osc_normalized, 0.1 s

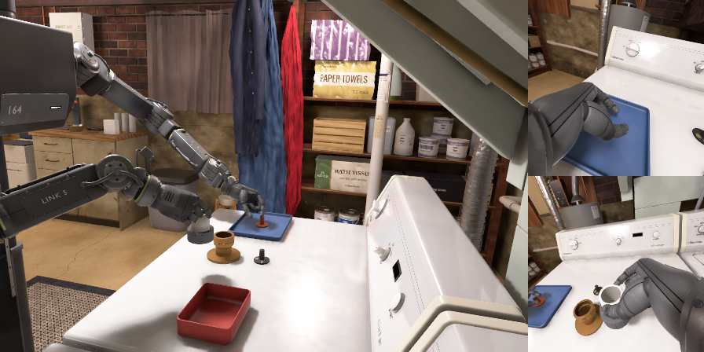R 501 4 150, 21 73 -64, 96 -27 0, 23, tips 12 15 104, 12 62 105, 5 38 52, -8 35 47, -18 35 43. L 573 298 52, 41 -64 -65, -84 -54 0, 13, tips 13 -22 105, 12 -58 105, 6 -36 62, -8 -34 55, -18 -33 50. Base. Camera 766 -728 424, -16 96 -23, 98 17 3

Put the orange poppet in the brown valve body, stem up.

[0.000, 0.003, 0.000, 0.000, 0.000, 0.000, 0.81, 0.000, 0.000, 0.000, 0.000, 0.000, 0.000, 0.000, 0.000, 0.000, 0.000, 0.000, 0.000, 0.000, 0.000, 0.000, -0.025, 0.081, 0.006, -0.001, 0.006, 0.034, 0.71, 0.000, 0.000, 0.000, 0.000, 0.000, 0.000, 0.000, 0.000, 0.000, 0.000, 0.000, 0.000, 0.000, 0.000, 0.000, 0.000, 0.000, 0.000]
